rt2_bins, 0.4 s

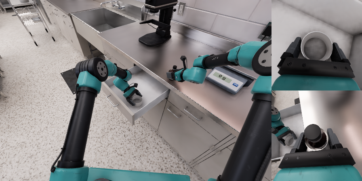R 712 -202 232, 71 50 -50, 58 -82 -1, 60. L 622 37 28, -41 -71 -57, -86 51 0, 86. Camera 49 5 762, 67 5 -74, 7 -100 0

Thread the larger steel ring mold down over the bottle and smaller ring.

0 128 128 110 128 128 128 119 128 128 128 128 128 128 64
